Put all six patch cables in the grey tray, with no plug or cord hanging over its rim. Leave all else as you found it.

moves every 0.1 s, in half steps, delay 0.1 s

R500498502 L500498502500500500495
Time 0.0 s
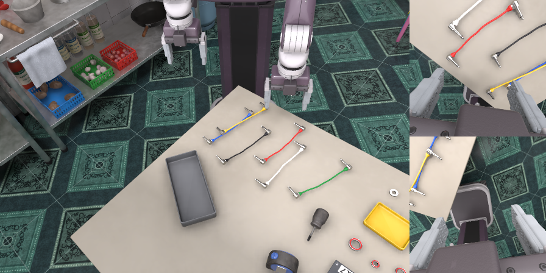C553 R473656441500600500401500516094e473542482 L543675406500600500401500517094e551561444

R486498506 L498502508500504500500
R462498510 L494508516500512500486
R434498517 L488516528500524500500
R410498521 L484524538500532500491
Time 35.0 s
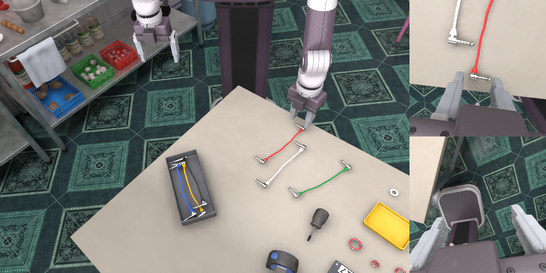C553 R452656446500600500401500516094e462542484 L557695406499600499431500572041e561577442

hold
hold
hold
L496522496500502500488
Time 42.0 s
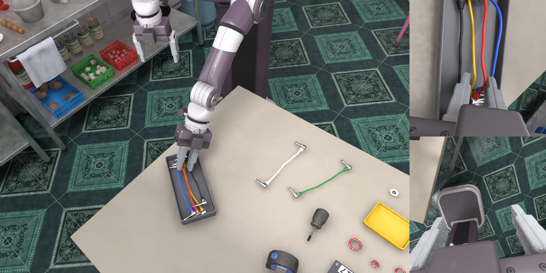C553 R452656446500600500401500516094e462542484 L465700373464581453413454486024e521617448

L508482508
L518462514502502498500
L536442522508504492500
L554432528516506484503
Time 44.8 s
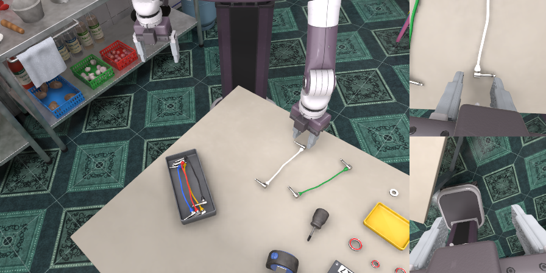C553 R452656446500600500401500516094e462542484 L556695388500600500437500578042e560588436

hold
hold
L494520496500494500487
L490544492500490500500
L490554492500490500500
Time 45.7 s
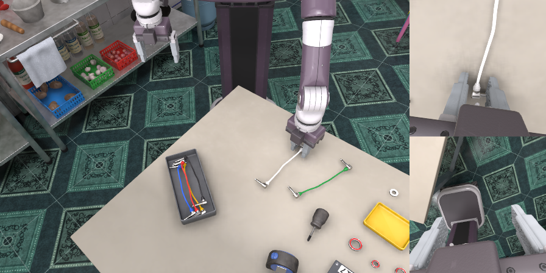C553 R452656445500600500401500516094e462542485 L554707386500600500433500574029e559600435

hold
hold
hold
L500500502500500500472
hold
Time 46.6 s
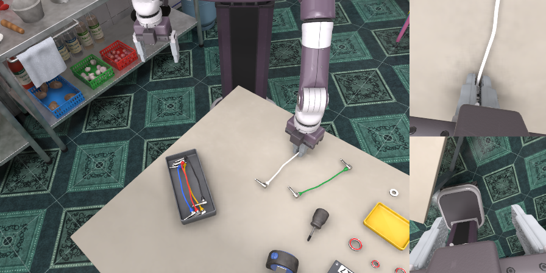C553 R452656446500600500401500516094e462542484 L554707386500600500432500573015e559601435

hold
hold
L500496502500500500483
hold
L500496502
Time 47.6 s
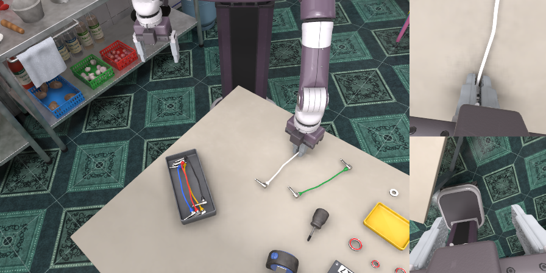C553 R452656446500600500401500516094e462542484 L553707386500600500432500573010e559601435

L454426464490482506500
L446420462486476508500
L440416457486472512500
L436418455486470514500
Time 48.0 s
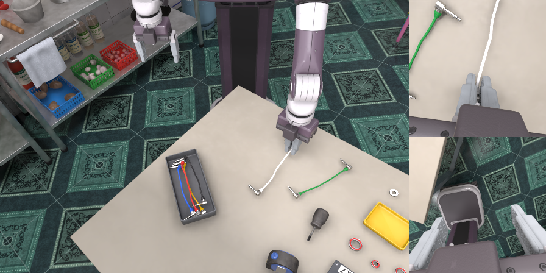C553 R452656446500600500401500516094e462542484 L543691378496599491422503562010e555591436

L436430453486470514500
L438442453486470514500
L444454458486472516500
L448460462486472518500
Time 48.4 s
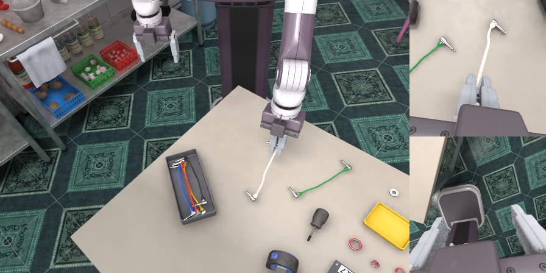C553 R452656446500600500401500516094e462542484 L529677368489597480410499543010e550585437

L456464472488472518500
L458464480488472518500
L458460486488472518500
L454456490488472520500
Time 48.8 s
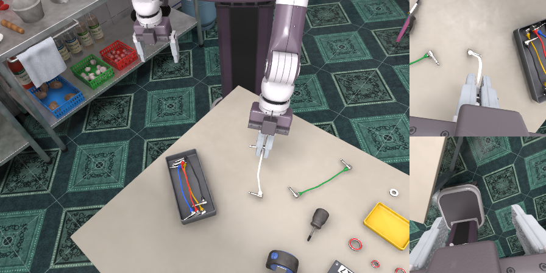C553 R452656446500600500401500516094e462542485 L519670362482593468403489524010e547582438

L442446487490472522500
L430440481490472522500
L416454475490474522500
L406476473490476522500
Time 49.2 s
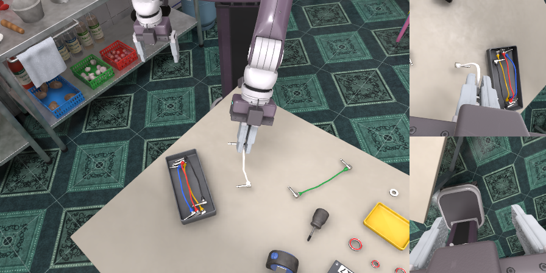C553 R452656446500600500401500516094e462542485 L506659358476587457403475504010e542577441

L402490473490480522500
L406496475488482522500
L420498479486486520500
L434498485486490516500
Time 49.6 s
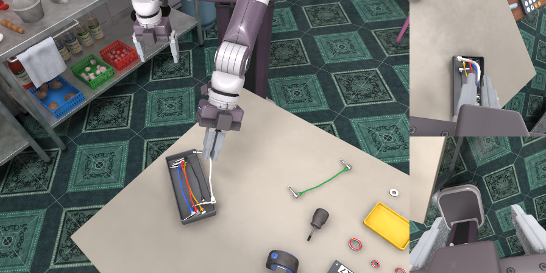C553 R452656446500600500401500516094e462542484 L485657352470580448409460492010e533585441

L448498490492494512500
L462498492496496508500
L480500494
hold
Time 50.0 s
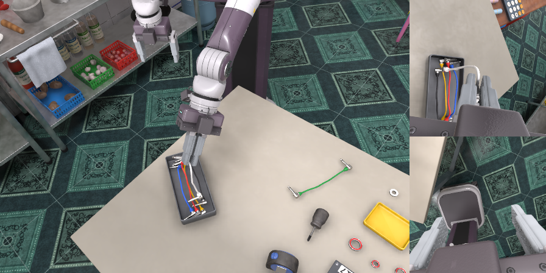C553 R452656446500600500401500516094e462542485 L474657350467575443412453490010e528595441

L502498502498500500500
hold
hold
hold
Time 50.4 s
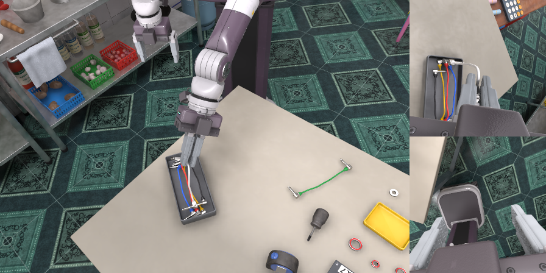C553 R452656446500600500401500516094e462542485 L474657349467574442412453490010e527596441

hold
hold
L504496504
hold
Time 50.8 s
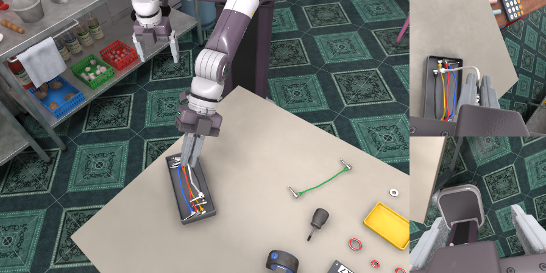C553 R452656446500600500401500516094e462542485 L474657349467574442412453490010e527596441

hold
hold
L504520496488500506500
L506544492478500512500
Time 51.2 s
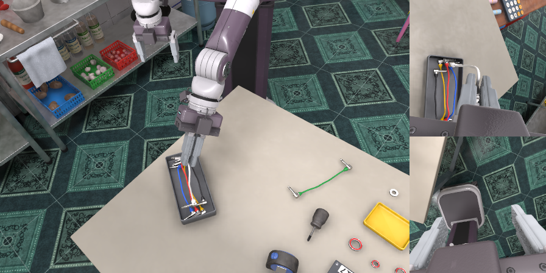C553 R452656446500600500401500516094e462542485 L474657349466574441412453491010e527596441

L508566494486500508500
L504576504500500500500
L494564534514500494500
L485546566524500490500
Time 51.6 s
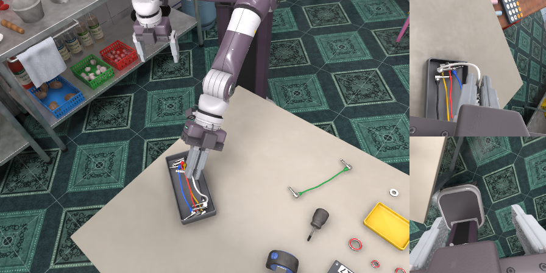C553 R452656446500600500401500516094e462542485 L475672349464570438414450493010e528605441

L479540584528502490500
L477546590530504490500
L481560584526504494500
L485570570518502498500
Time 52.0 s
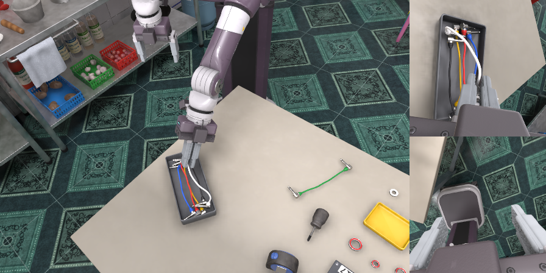C553 R452656446500600500401500516094e462542485 L470682365469582453411458485010e523604444

L490576552510502502500
L494568536
L496548520
L500526510498500502514
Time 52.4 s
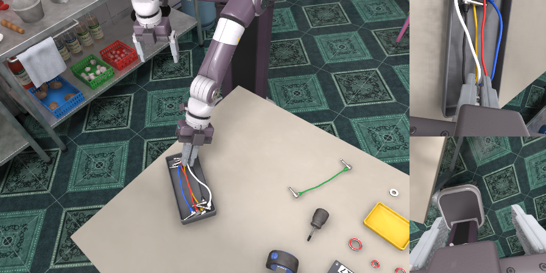C553 R452656446500600500401500516094e462542484 L468697375468585458410459484010e521611447

L502510506
hold
L500498502
hold
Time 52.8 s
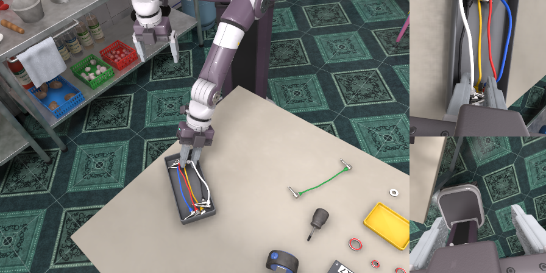C553 R452656446500600500401500516094e462542484 L468700376468585458411458484024e521614448

hold
hold
hold
L508480506
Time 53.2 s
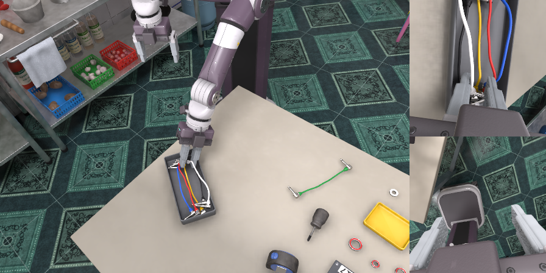C553 R452656446500600500401500516094e462542484 L468700376468585458411458484024e521614448

L518460512502500500500
L536438516506502496500
L556432520510506490503
L582448511506514486500
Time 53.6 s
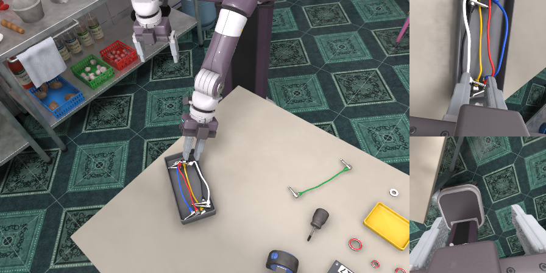C553 R452656446500600500401500516094e462542484 L473691378469586460410460484024e522602447

L602476503502522484500
L612496495502526484500
L614504493502526484503
L614508493502526484500
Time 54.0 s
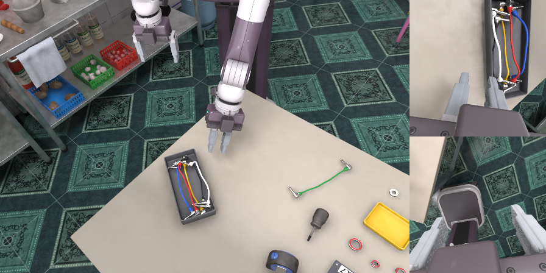C553 R452656446500600500401500516094e462542484 L493687378473590466405470499030e532589445

L614508493500528484500
L612508493500528484500
L614508493500528486504
L614508493498528488500
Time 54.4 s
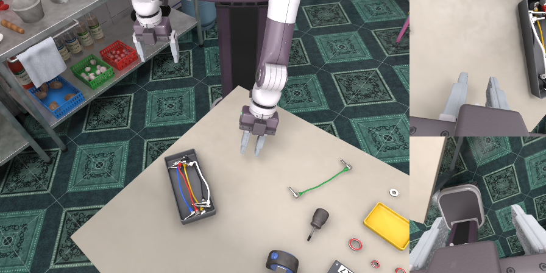C553 R452656446500600500401500516094e462542484 L517689376476593471404481518034e544588442

Re500502496 L612508493496528490500e564514497
L612508493498528490500
L612508493500530488504
L612508493502530486500
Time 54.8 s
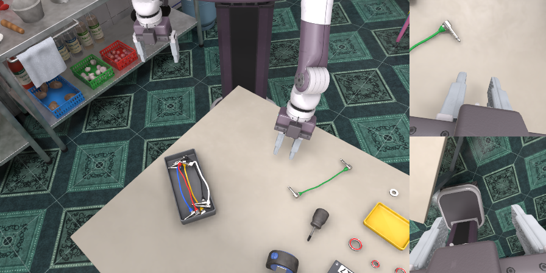C553 R452656446500600500401500516094e462542484 L541691374477594474409488539038e558590441

L610508493502528486500
L608508493502528486500
L606508493502528488504
L596506495502524488500
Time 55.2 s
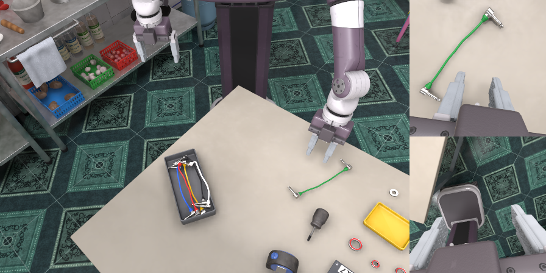C553 R452656446500600500401500516094e462541484 L564693372481596480419496558042e570594438

L582504495502520490500
L564502495502516492500
L552502498502514494500
L534502500500510496500
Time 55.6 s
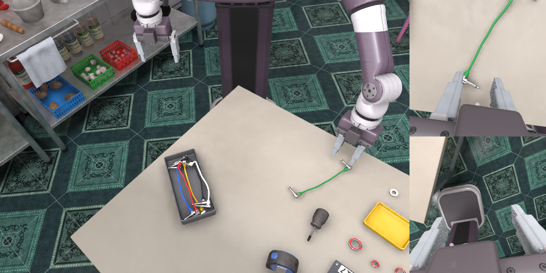C553 R452656446500600500401500516094e462541484 L580694370484598485428499569042e579600437

L520500502
L508498502500502498500
hold
hold
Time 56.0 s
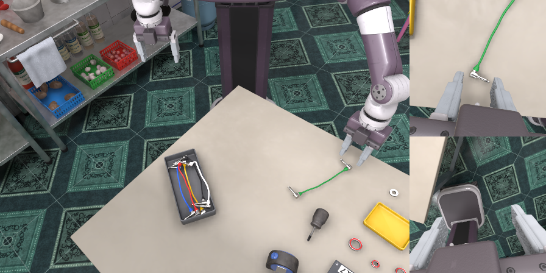C553 R452656446500600500401500516094e462541484 L585695370485598486431500572042e582602437

hold
hold
hold
L496496502
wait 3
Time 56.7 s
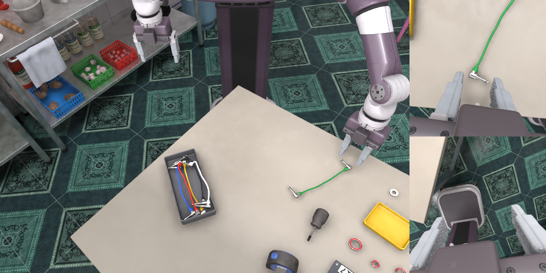C553 R452656446500600500401500516094e462542484 L584694370485598486431500572042e581602436

L494520494496508504487
Re500502496 L488542488494514506500e504554492
L486550488494512506500
L488542490496508504500
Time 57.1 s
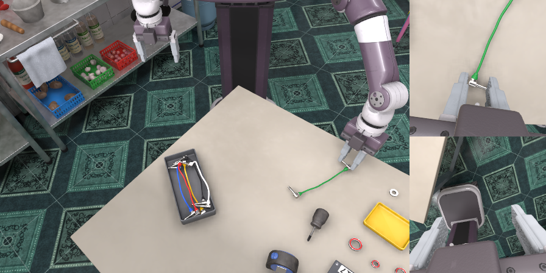C553 R452656446500600500401500516094e462541484 L582700368481597485435499576029e582608436

Re500500496 L492530494e498540496
L494518498
hold
hold
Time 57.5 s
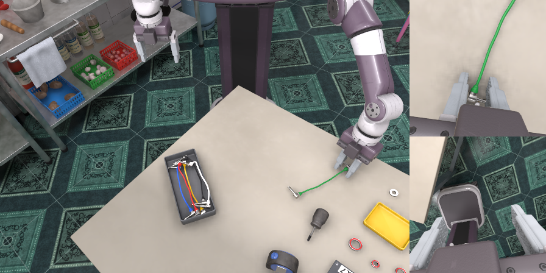C553 R452656446500600500401500516094e462541484 L581707367480597485437499578029e581616435

L500498502
hold
hold
L500498502498500500472
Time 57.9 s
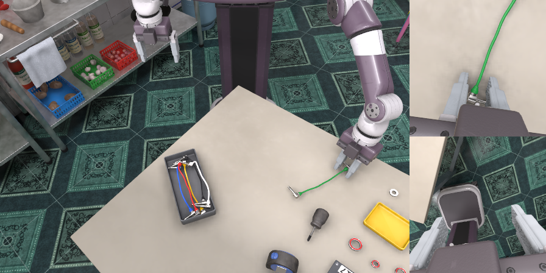C553 R452656446500600500401500516094e462541484 L581707366480597484437500578029e581617435

hold
L498498504500500500500
hold
hold
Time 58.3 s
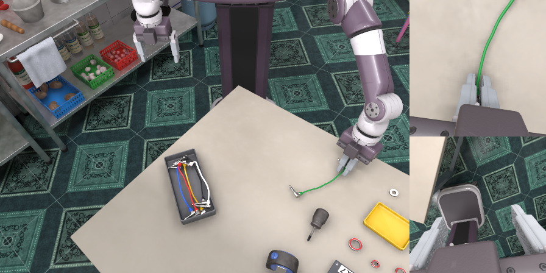C553 R452656446500600500401500516094e462541484 L581707367480597484437500578010e581616435

L500498502
hold
hold
L482472494498496500500
L462444484498492502500
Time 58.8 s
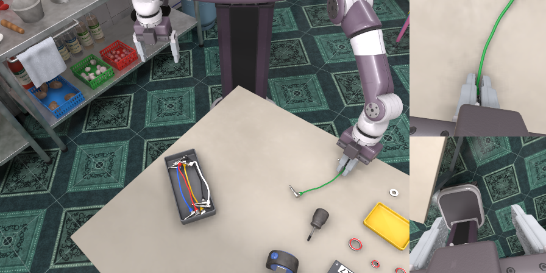C553 R452656446500600500401500516094e462541484 L581707367480597484437500578010e581617435

L446422478498486504500
L438418477498480506500
L432414473498476508500
L430416471498474510500
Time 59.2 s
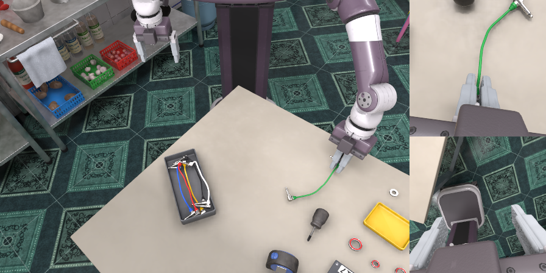C553 R452656446500600500401500516094e462541484 L571693362479596480429500571010e576603433

L430426471496474510500
L430438473496474510500
L434450475496474512500
L440458479496476512500
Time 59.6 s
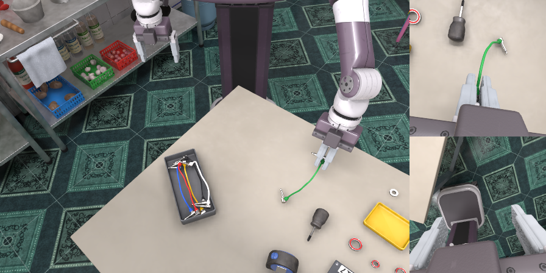C553 R452656446500600500401500516094e462541484 L556678355477594473417496556010e568593433

L452464484496476512500
L462464490496476512500
L470460496496476512500
L472456502498476512500
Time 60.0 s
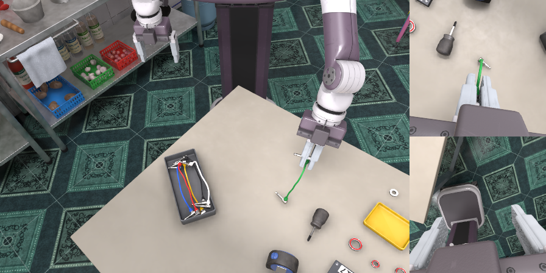C553 R452656446500600500401500516094e462541484 L545670351475591466409490540010e563588434

L462446500498476512500
L448440498498476514500
L432450499498476514500
L418470499498478514500
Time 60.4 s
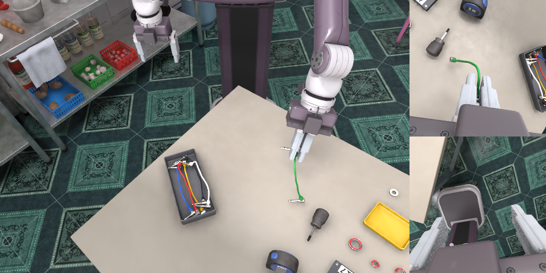C553 R452656446500600500401500516094e462541484 L536659351473588460404481523010e559579437

L406486497496478514500
L396494497496478516500
L388498499498476516500
L386498499498478516500
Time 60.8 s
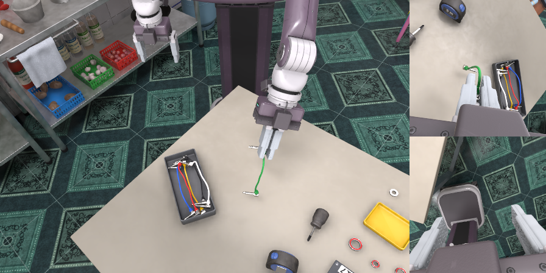C553 R452656446500600500401500516094e462541484 L517655350472584454404471506010e549578438

L390498499496478516500
L398496499496480516500
L410496501496482516500
L424498501498484514500
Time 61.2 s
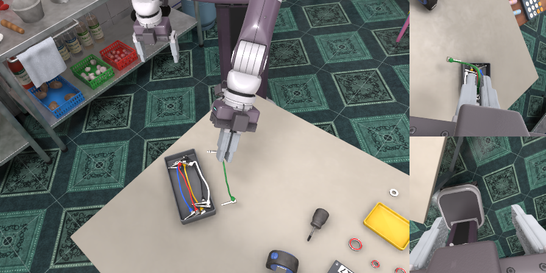C553 R452656446500600500401500516094e462541484 L493655350470580449409461491010e536584439

L442498501498488512500
L458498500498490510500
L470498502498494506500
L482498502498496504500
